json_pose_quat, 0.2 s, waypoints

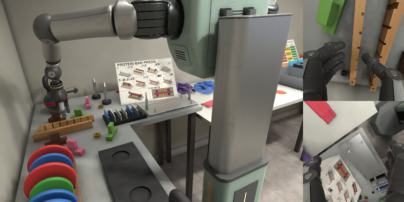R 454 -274 261, 1 0 -100, -86 51 0, 126, tips 0 -75 145, 23 74 147, 0 74 147, -23 74 147. L 564 542 85, 8 -1 -100, -100 1 -8, 32, tips 0 26 145, 23 -25 146, 0 -25 146, -23 -25 146. Base. Camera -518 506 548, 84 -38 -39, -43 -90 -4
{"right": {"position": [0.454, -0.274, 0.261], "rotation": [0.005, -0.497, 0.868, 0.000], "gripper": 0.126, "thumb": [0.000, -0.075, 0.145], "index": [0.023, 0.074, 0.147], "middle": [0.000, 0.074, 0.147], "ring": [-0.023, 0.074, 0.147]}, "left": {"position": [0.564, 0.542, 0.085], "rotation": [0.024, -0.703, 0.710, -0.032], "gripper": 0.032, "thumb": [0.000, 0.026, 0.145], "index": [0.023, -0.025, 0.146], "middle": [0.000, -0.025, 0.146], "ring": [-0.023, -0.025, 0.146]}, "base": [0.000, 0.000, 0.000]}

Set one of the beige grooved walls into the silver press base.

{"right": {"position": [0.453, -0.274, 0.261]}, "left": {"position": [0.563, 0.540, 0.075], "rotation": [0.025, -0.699, 0.714, -0.030], "gripper": 0.033}}
